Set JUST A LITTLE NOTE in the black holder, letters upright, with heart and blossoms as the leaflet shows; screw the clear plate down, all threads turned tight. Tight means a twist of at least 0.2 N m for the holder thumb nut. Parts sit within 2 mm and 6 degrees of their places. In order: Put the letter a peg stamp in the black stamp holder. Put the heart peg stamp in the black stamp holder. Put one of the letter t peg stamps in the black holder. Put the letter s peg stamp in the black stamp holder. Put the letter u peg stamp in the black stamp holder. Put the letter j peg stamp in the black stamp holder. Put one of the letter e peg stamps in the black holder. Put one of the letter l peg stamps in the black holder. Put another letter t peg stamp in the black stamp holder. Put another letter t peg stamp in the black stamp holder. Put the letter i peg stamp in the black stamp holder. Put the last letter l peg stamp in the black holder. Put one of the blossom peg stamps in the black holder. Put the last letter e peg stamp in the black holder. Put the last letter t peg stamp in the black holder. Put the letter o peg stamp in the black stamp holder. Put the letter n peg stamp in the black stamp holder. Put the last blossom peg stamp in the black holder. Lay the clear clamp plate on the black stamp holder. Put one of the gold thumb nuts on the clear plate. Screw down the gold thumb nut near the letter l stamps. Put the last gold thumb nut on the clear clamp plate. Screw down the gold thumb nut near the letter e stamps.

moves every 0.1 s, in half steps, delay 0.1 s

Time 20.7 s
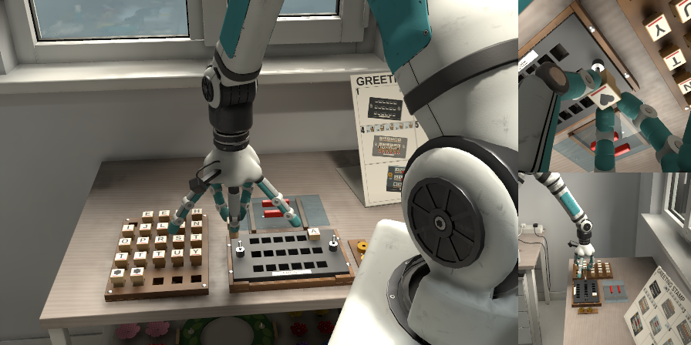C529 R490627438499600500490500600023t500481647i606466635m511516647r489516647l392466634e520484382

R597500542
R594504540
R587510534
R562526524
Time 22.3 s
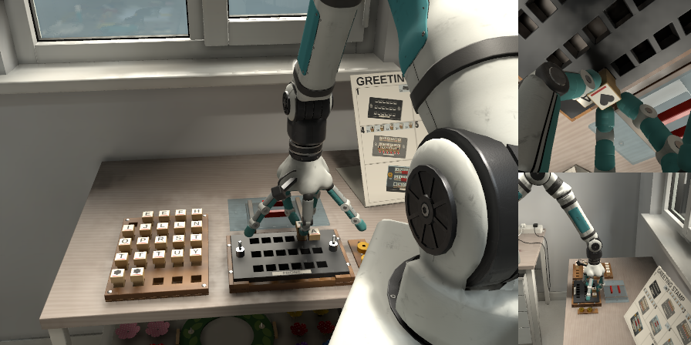C529 R520639451500600500492500600023t500481647i606466635m511516647r489516647l392466634e532492395

R502520499
R502516499
R501510497
R502504499
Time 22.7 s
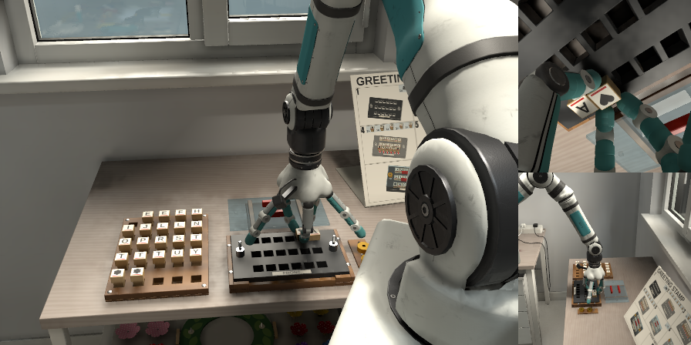C529 R520644451500600500490500600023t500481647i606466635m511516647r489516647l392466634e532495397

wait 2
R499500498r500498499l501500500
Rt500501500m500499500r500499500l501500500
Rt500499500m501500500r500501500l499500500
Rm501501500r500501500
Rt500499500r499501500
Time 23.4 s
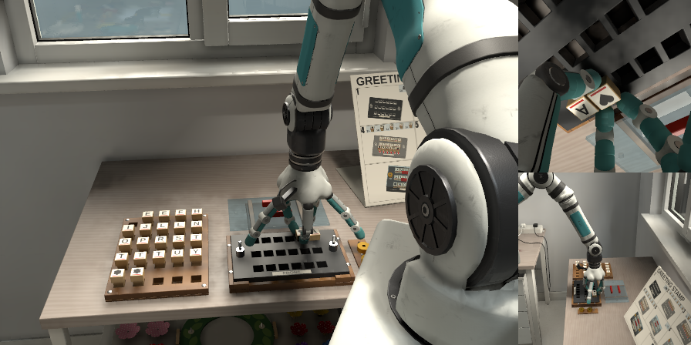C529 R520644451500600500490500600024t500480647i606466635m511516647r489516647l392465634e532496397

Rt500498500m501501500r499501500
Rt500496500m502503500r498503500
Rt500495500m503504500r498503500
Rt500495500m503504500r498503500
Rr498502500
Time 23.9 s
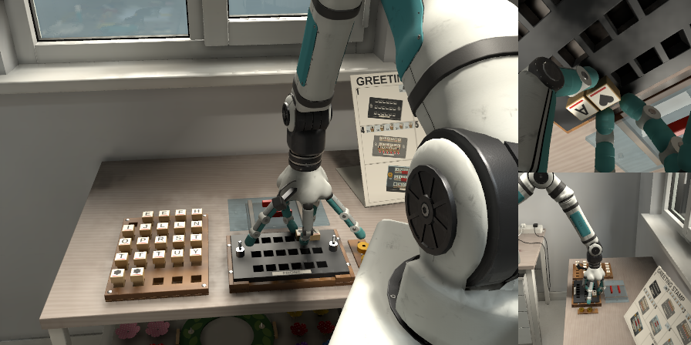C529 R520644451500600500490500600030t500477647i606466635m513519647r487519647l392466634e532496398

R501496497m501501500
R501482497t500500501i507498494m500499500r499500500l495498495
R497464499t500502499i506498496m499498499r501498499l497498497
R481446498t500503499i502499499l500499499
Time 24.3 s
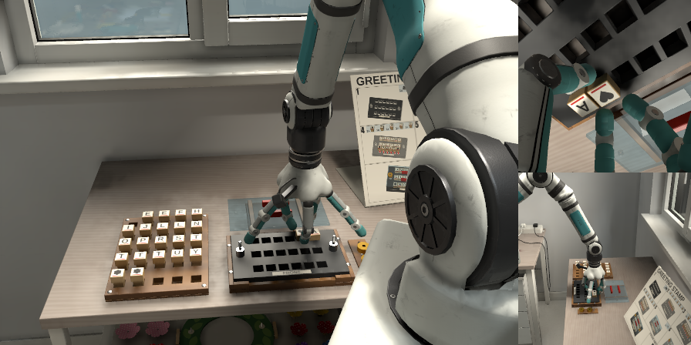C529 R520642451500600500490500600034t500474647i609465632m515520647r485520647l390465632e532495397

R460438495i502499498m500499500r501500500l498499498
R430456493t500502500i499500501m499499500r501500500l500501500
R407482491i498501502l502501502
R398498491t500499501i502500498m500500501r500500501l498499498
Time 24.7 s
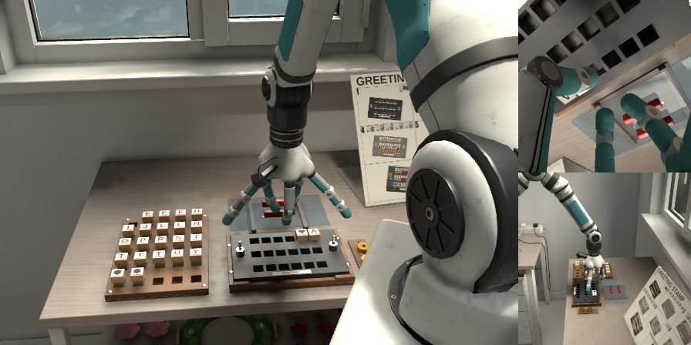C529 R509632450500600500490500600030t500477646i611464631m514519646r487519646l389464631e529489390

R397502489
R398504491t500499500
R400504490
R405508490
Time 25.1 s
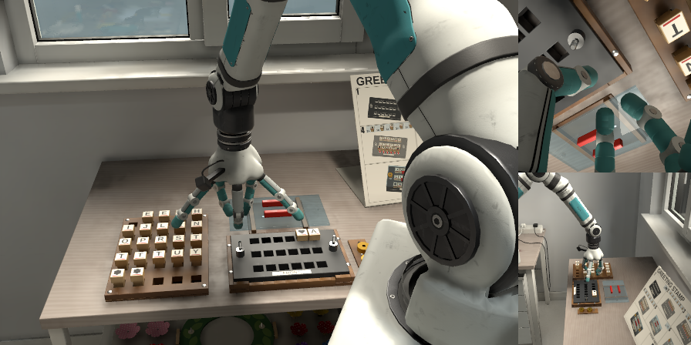C529 R486633448501600500490500600031t500476647i613464629m514519647r486519647l388463629e517492389

R413514490
R439530493
R465542497
R486538498
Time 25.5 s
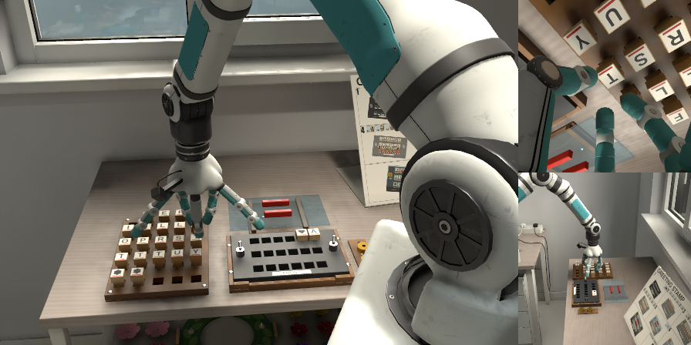C529 R470637447501600500490500600031t500476646i613464629m514519647r486519647l387463629e507498390

R497526499
R502514499
hold
hold
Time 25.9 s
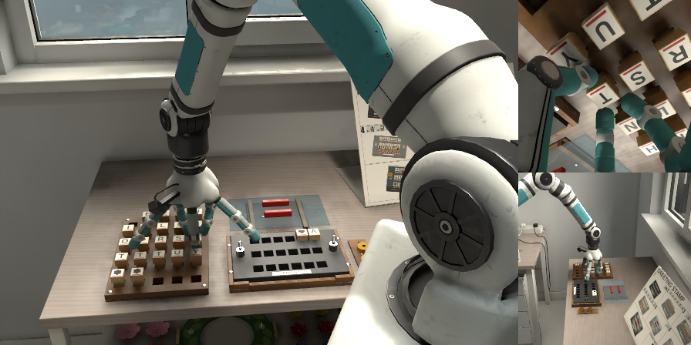C529 R469644447500600500490500600031t500476646i613464629m514519647r486519647l387463629e505503392

hold
R504498498t500503500m497496499r502496499
R504500498t500505500m496495499r503495499
Rr503495500
Rt500505500m498497500
Rt500502499i498500502m499499499r501499499l501501502
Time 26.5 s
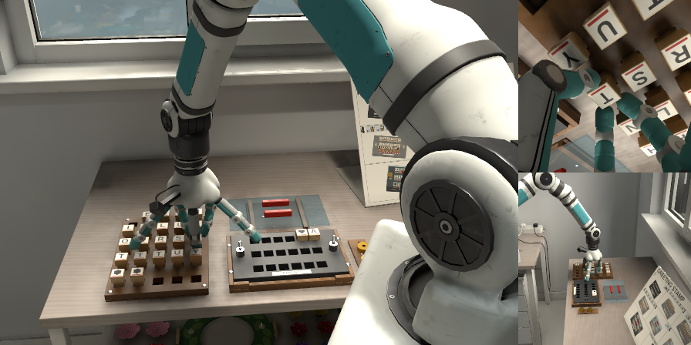C529 R469644446500600500490500600023t500480647i613464629m511516647r489516647l387463629e505503392

R501496497i497501503l503501503
R501482497i496501504l505502504
R502464499i495501504l505501504
R504438500
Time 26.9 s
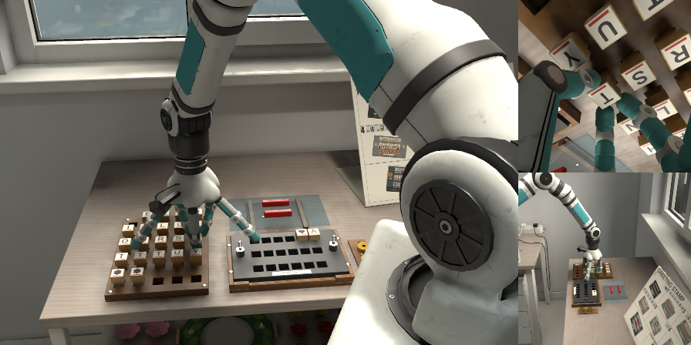C529 R469642446500600500490500600023t500480647i611464631m511516646r489516647l390464632e505502391

R515422499i497501502m500499500l502501502
R547436502
R581464504
R598484507
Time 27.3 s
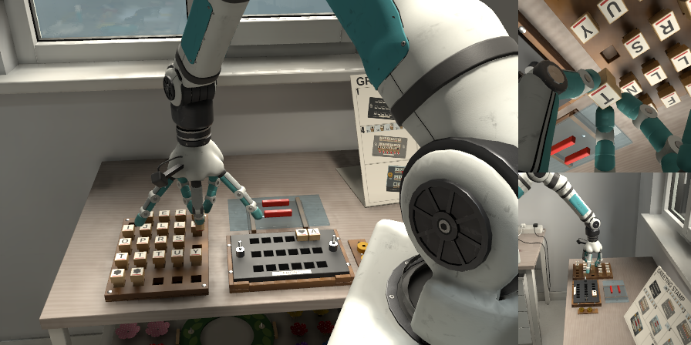C529 R473629447500600500490500600023t500480647i606465634m511516647r489516646l393465635e511493387

R602494509
R604498509
R603500507
R598504507
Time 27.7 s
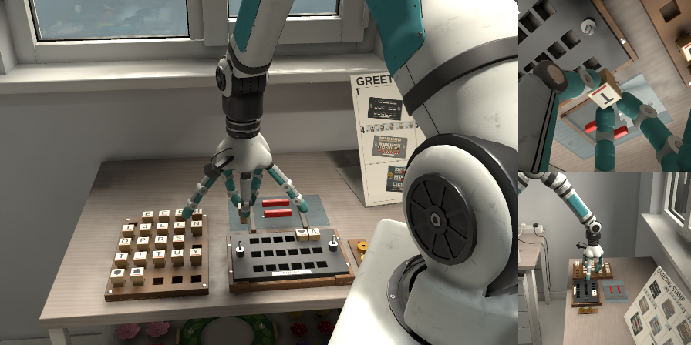C529 R495627449500600500490500600023t500480647i606466635m511516647r489516646l394466635e522488387

R589512507
R561530502
R531544501
R511540499
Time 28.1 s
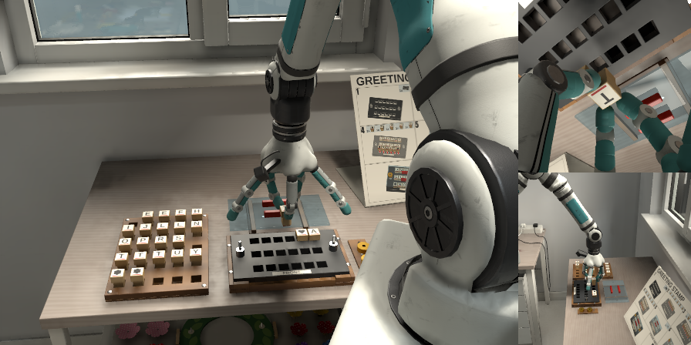C529 R513631450499600500490500600023t500480647i606466635m511516647r489516646l394466635e530488390

R502528499i499500501r499498499l501500500
R499512498
R501502497
hold
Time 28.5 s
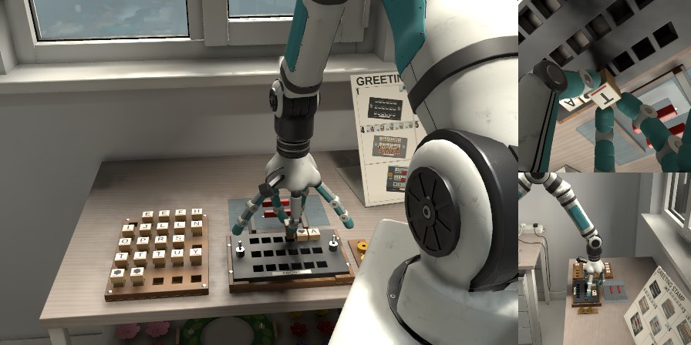C529 R515638450500600500490500600023t500480647i606465635m511516647r488516646l395466635e530492393

hold
R499500498500502500500
R497504499500504500500
R499506498500504500500
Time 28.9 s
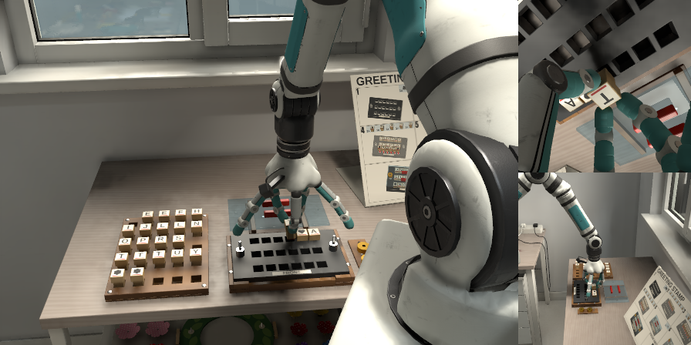C529 R515638450500600500491500600023t500480647i605466635m511516647r488516646l395466635e530492393

R501510497
R502516499500498500500m500498499r501499500
R502520499500496500500
R502520499
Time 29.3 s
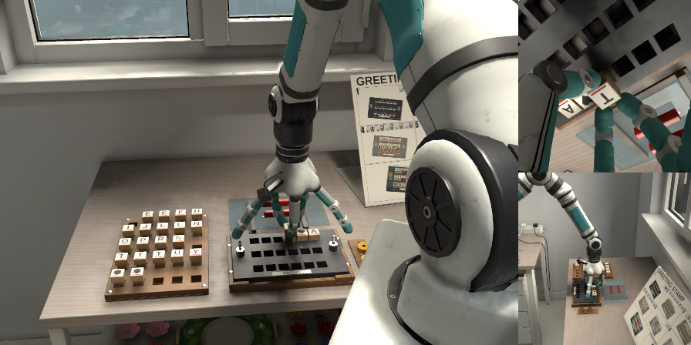C529 R514640450500600500492500600023t500480647i605466635m511516646r488516646l395466635e529494395

R502516499
R502510499
hold
hold
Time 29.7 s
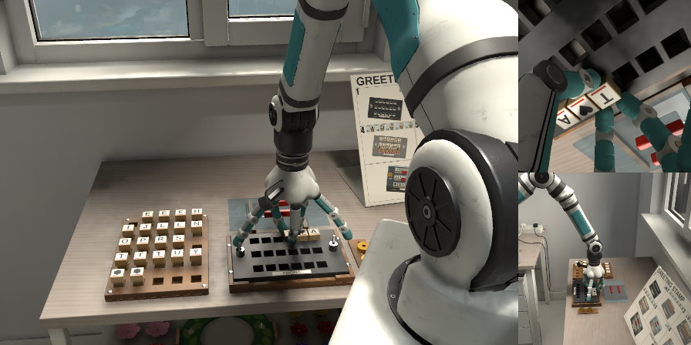C529 R515644450500600499491501600023t500480647i605466635m511515646r488516647l395466635e529496397

Rt500501499m500499500
Rm500499500r500499500
Rt500499500m500501500r500501500
Rr499501500
R501500497500498500500t500499500m501501500
Rt500499500m501501500r499501500
Rt500498500m502502500r498502500
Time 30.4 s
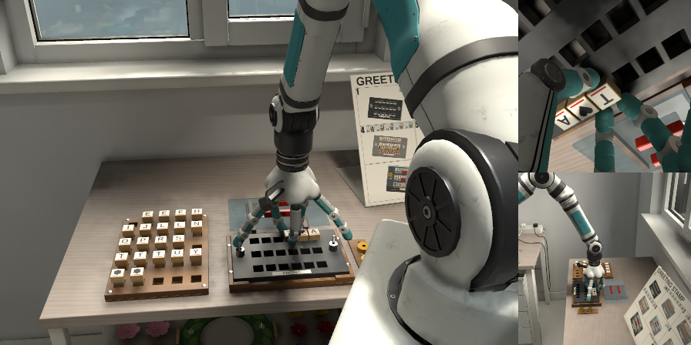C529 R515644450500600500490500600025t500479646i605466635m512516646r488516646l395466635e529496397

Rr498503500
R502496499
R502480499r499501500
R497462499
R478444495i503499498l497499498
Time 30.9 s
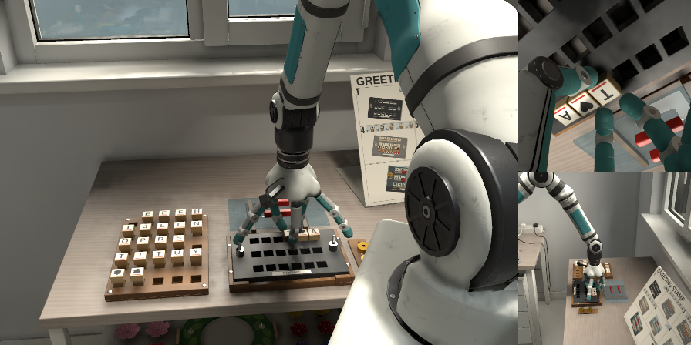C529 R515642451500600500490500600030t500477647i605466635m513518646r486519646l395466635e529495396

R455440493i505498496m501501500l495498496
R425458491i505498495l495498496
R405484490i503499497l495499496
R396498490i504499496
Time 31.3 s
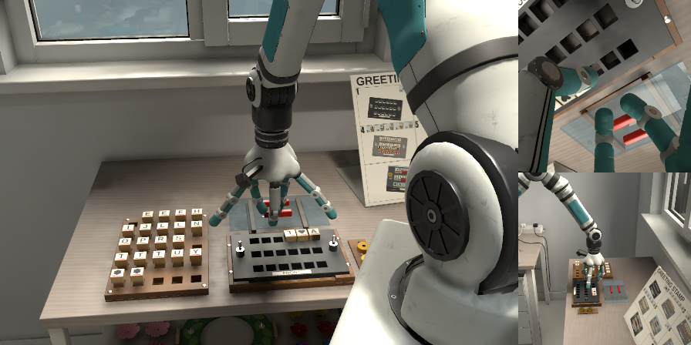C529 R502632449500600500490500600030t500477647i609464633m514519646r486519646l390464631e525490390

R394502490i504499496l498499498
R396502490501500502500
R397504489
R399508488
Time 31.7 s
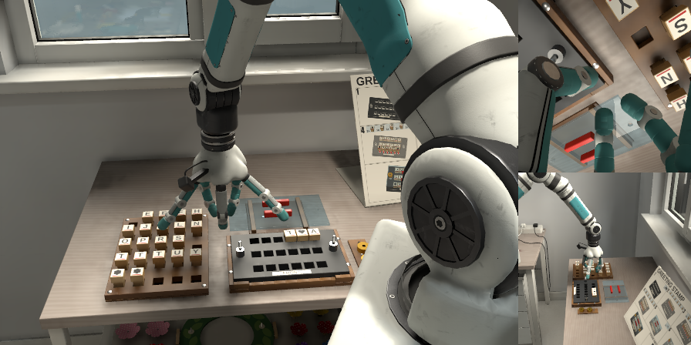C529 R479633447501600500490500600031t500477647i609464633m514519646r486519646l388463629e514493389

R407514491
R433528494
R463542496
R485540496
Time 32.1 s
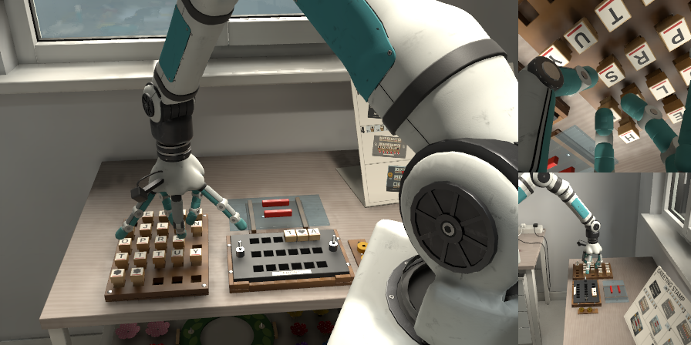C529 R462637446501600500490500600031t500477647i609464633m514519646r486519646l388463629e504500389

R497528499
R502514499
hold
hold
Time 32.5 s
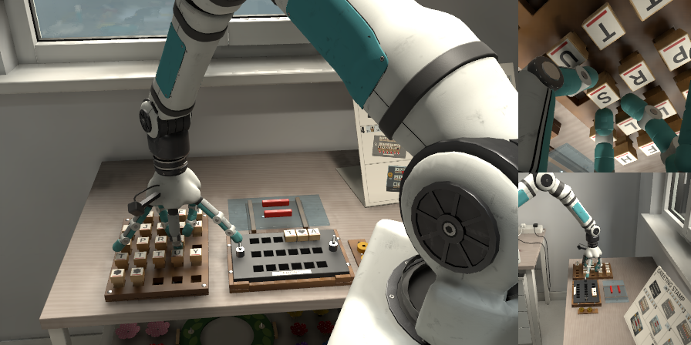C529 R460644446500600500490500600031t500477647i609464633m514519646r486519646l388463629e501505391

hold
Rt500503500m498498500r502498500
R502500499t500505500m497497500r503497500
Rt500505500m497497500r503497500
Rt500504500m497496500r503496500
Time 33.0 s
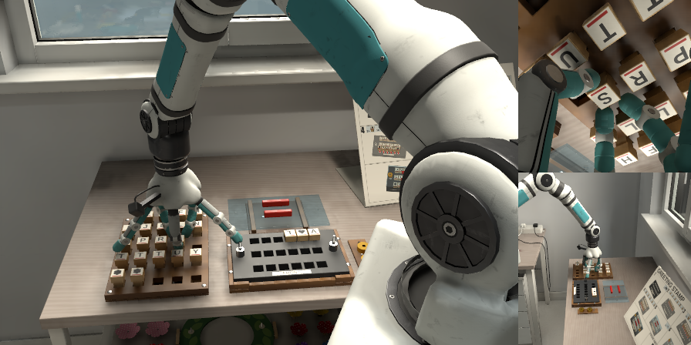C529 R460644446500600500490500600026t500479647i609464633m513518646r487517646l388463629e501505391

Rt500501499m500499499r500499499
R502496499t500502498i502499498m500499499r501499499l502501502
R502482499i501500499l503501503
R502460499t500503499
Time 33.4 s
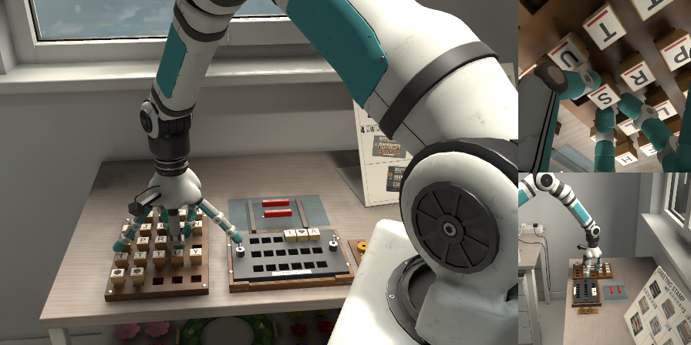C529 R460643446500600500490500600024t500481646i609464633m512517646r488517646l388463630e501505391

R506434499i501500499r500498499l504501503
R518420500m499498499l504502504
R552438502
R587466506
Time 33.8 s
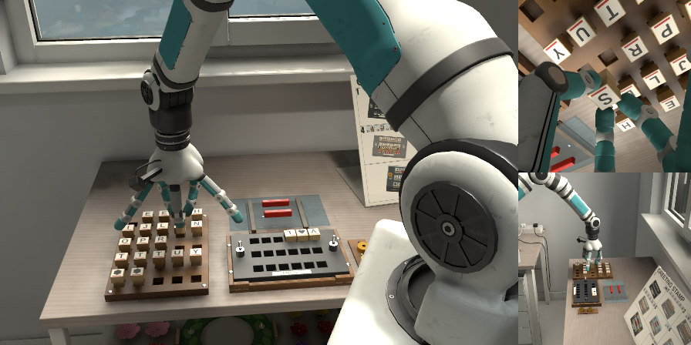C529 R462631446500600500490500600023t500481647i606465635m512517646r488516646l392465633e505497387

R604488509
R605496508l499500499
R605498508
R605498508
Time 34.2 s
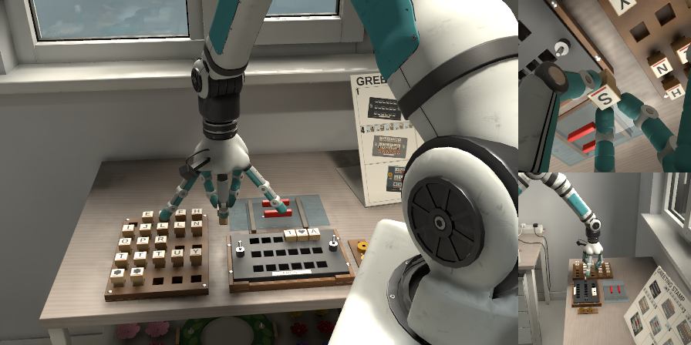C529 R485627448499600500490500600023t500481647i606465635m512516646r488516646l393466635e516490386

R603502507l501500501
R595510504
R566528504
R534544502l499499499
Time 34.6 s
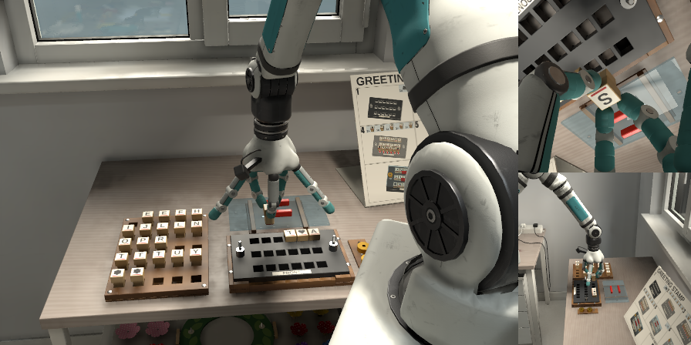C529 R504628449499600500490500600023t500481647i606465635m512516646r488516646l393466634e526487388

R513544498
R504530498
R501514497
hold
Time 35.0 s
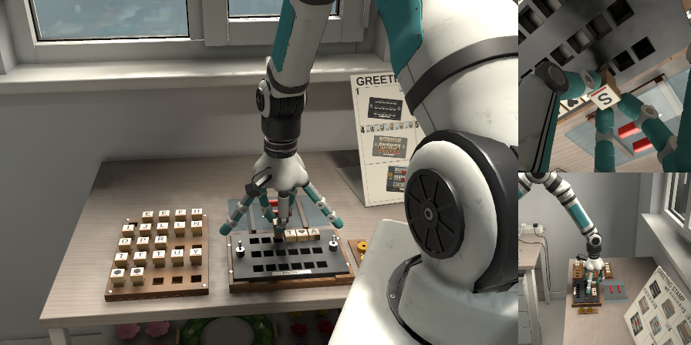C529 R509637450500600500490500600023t500481647i606465635m512516646r488516646l392465634e527492393

hold
hold
R499500498
R499504498
R501506497
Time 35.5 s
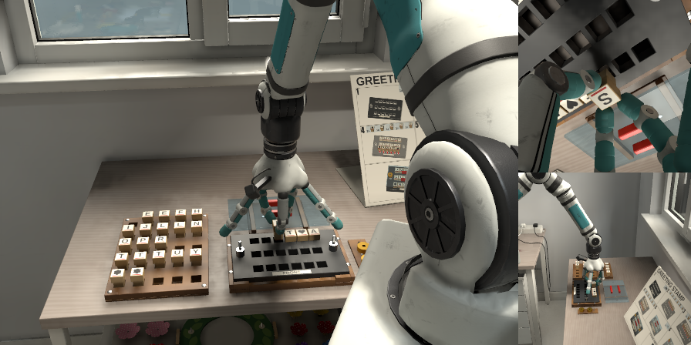C529 R509638450500600500490500600023t500481647i606465635m512516646r488516646l392465634e527492393

R502508499
R502514499
R500520500
R500520500
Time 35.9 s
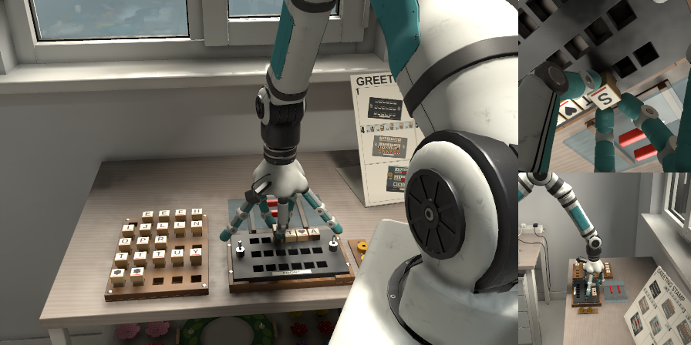C529 R509641450500600500490500600023t500481647i606465635m512516646r488516646l392465634e526494394

R501516497
R501508497
R502504499
hold
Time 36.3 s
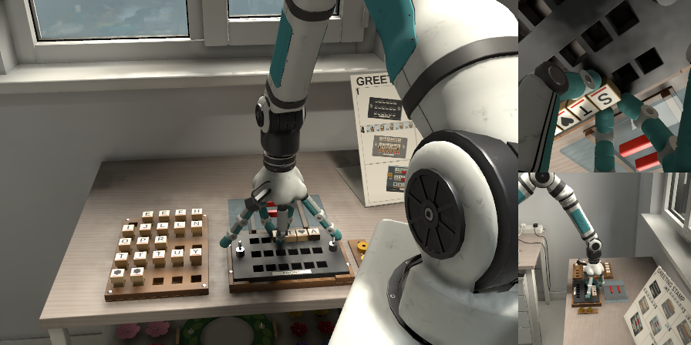C529 R509644450500600500490500600023t500481647i606465635m511516646r488516646l392465634e526496396

hold
Rt500502499i502499498m500499500r500499500
Rt500501500i501500499
Rt500499500i501500500m500501500r500501500
hold
Rt500499500m501501500r499501500
Rt500499500i500499500m501501500r499501500
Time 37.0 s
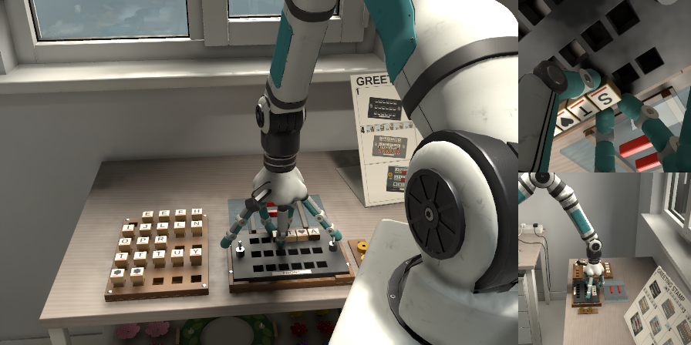C529 R509644450500600500490500600025t500480647i606466636m512517646r488517646l392465634e526496396

Rt500497500i501500500m502502500r498502500
Rm501501500r499501500
Rt500497500
hold
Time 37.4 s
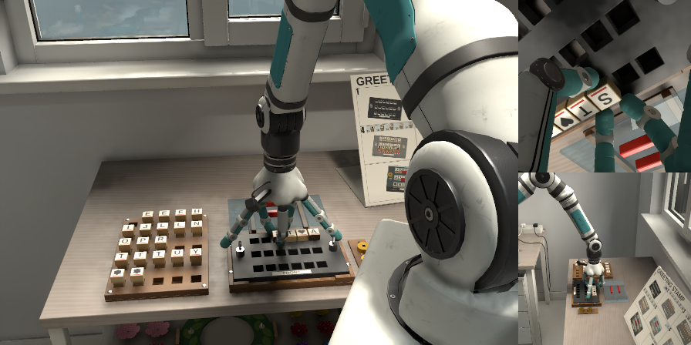C529 R509644450500600500490500600029t500477647i605466636m513519646r487518646l392465634e526496396

R501496497i501499499
R501482497
R496464497i504499497l498500499
R483446492i505498495l497499497
R465440486i505498496m501500500l496499497
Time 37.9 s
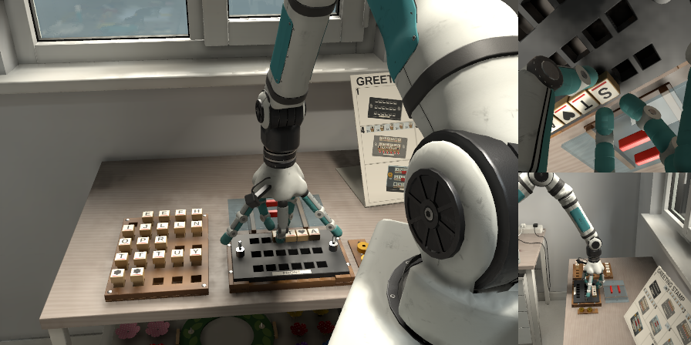C529 R509642450500600500490500600030t500476647i605466636m513519646r487518646l392465634e526494395

R437456479i505498495r499501500
R416482471
R405498467m500501500l498499498
R405502467i502500499
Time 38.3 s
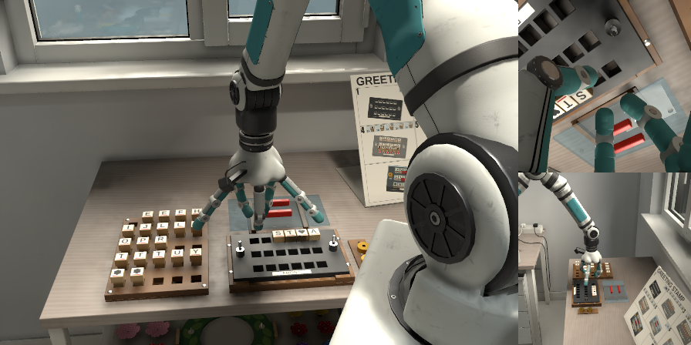C529 R496632445500600500490500600031t500476647i611464631m514518646r486519646l389464631e521489388

R405502467i501500499
R407502467
R412508468
R421516473
